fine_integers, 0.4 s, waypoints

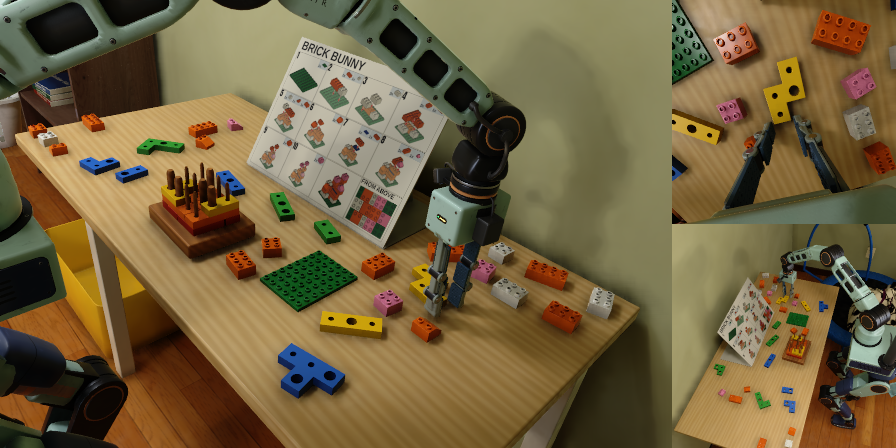R 556 -336 29, -1 0 -100, 99 -17 -1, 35. Base. Camera -13 -661 539, 60 60 -53, 74 -67 7
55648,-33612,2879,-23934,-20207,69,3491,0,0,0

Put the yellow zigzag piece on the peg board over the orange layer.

55642,-33608,2780,-23931,-20206,68,1959,5,17,0
